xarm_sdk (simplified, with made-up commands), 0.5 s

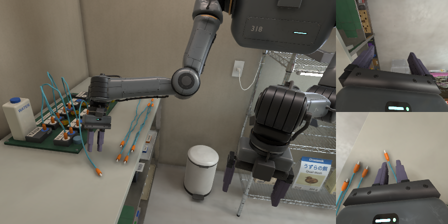R 406 -546 90, 49 16 -86, 70 -65 28, 24. L 534 -31 226, 0 0 -100, 0 100 0, 94. Base. Camera 905 -124 590, -84 -25 -48, -32 95 6
right.set_servo_cartesian([406.1, -546.3, 89.7, 161.9, -25.4, 55.0])
right.set_gripper_position(221)
left.set_servo_cartesian([534.3, -30.6, 225.6, -180.0, 0.0, 180.0])
left.set_gripper_position(850)
base.move(0.0, 0.0, 0.0)

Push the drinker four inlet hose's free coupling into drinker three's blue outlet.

right.set_servo_cartesian([432.5, -525.6, 56.1, 179.7, -41.7, 40.2])
left.set_servo_cartesian([534.4, -30.6, 225.5, -180.0, 0.0, 180.0])
base.move(0.1, 0.0, 0.0)
